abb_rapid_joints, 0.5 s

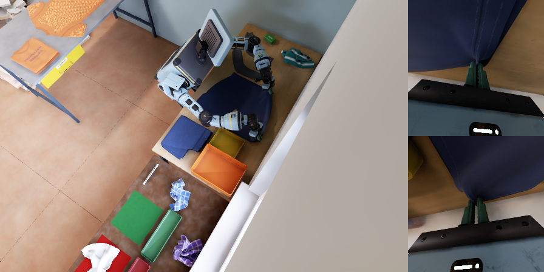R joints 127 23 -77 53 69 -79 31, 778 -241 62, 44 -2 -90, 4 100 0, 8. L joints 126 30 -81 85 68 -83 53, 682 162 46, 43 0 -90, 2 100 1, 3. Torso joints 249. Base. Camera 834 -1008 1725, -23 32 -92, 86 52 -3
T_ROB_R: MoveAbsJ [127.2,23.2,-77.2,52.5,69.0,-78.6,31.1], vmax, fine, tool0;
T_ROB_R: g_MoveTo 7.7;
T_ROB_L: MoveAbsJ [126.3,30.3,-81.2,85.2,68.4,-83.4,53.0], vmax, fine, tool0;
T_ROB_L: g_MoveTo 3.2;
Set_torso [248.6];
Set_base [0.0,0.0,0.0];

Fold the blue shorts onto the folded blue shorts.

T_ROB_R: MoveAbsJ [132.4,34.7,-76.1,78.2,69.6,-86.1,44.0], vmax, fine, tool0;
T_ROB_R: g_MoveTo 4.0;
T_ROB_L: MoveAbsJ [128.8,33.0,-79.8,93.0,66.9,-86.0,57.2], vmax, fine, tool0;
T_ROB_L: g_MoveTo 5.8;
Set_torso [246.8];
Set_base [-0.1,0.0,0.0];
